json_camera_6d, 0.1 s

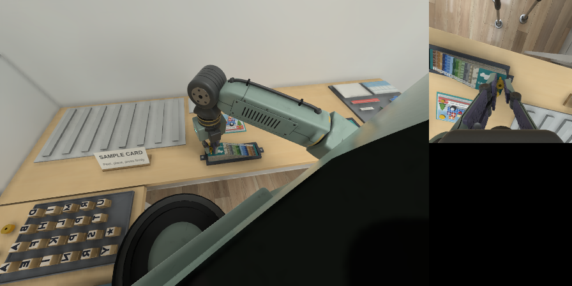R -14 17 513, 0 56 83, -92 33 -23, 14. Base. Head -33 55. Camera 1324, 0 -57 -82
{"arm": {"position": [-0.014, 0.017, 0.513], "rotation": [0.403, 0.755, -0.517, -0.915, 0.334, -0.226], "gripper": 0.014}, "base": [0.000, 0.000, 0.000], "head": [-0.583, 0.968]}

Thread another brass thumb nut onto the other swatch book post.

{"arm": {"position": [-0.012, 0.022, 0.514], "rotation": [0.403, 0.754, -0.519, -0.915, 0.334, -0.226], "gripper": 0.008}, "base": [0.000, 0.000, 0.000], "head": [-0.582, 0.968]}
